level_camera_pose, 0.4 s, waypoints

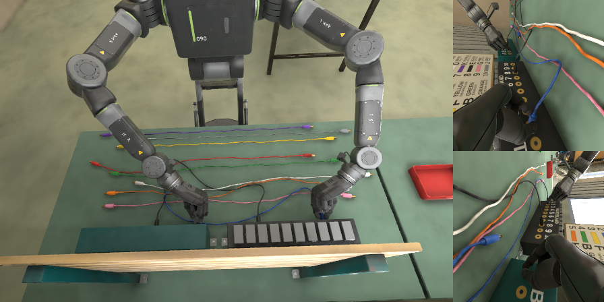R -114 749 180, 5 69 -72, 100 -1 5, 0, tips 14 41 124, 17 53 125, 6 44 68, -10 41 60, -22 41 54. L 282 749 191, -1 69 -72, 100 2 1, 3, tips 14 -33 124, 16 -57 126, 6 -45 62, -10 -43 56, -22 -41 51. Base. Camera 809, -3 87 50, 100 3 0
R472687295505569428600499505000t500500500i500500500m500500500r500500500l500500500 L570687298499569428600502501003t500500500i500500500m500500500r500500500l500500500 B500500500

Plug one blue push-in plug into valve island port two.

R471687295505569428600499505000t501504499i501497499r501500499l501500500 L570687298499569428600502500008t502504500i500495500m500500501
